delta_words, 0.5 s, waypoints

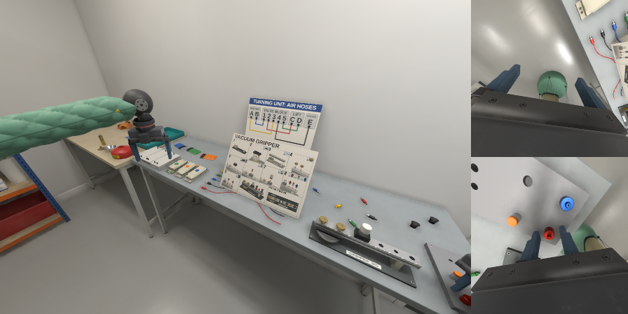R 626 537 177, 0 100 0, 13 0 -99, 38. L -328 312 551, 0 100 0, 99 0 16, 110. Base. Camera 572, 0 50 87, 100 0 0

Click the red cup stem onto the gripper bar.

R down 4 tipaway 0 close 38 L right 0 B500500500
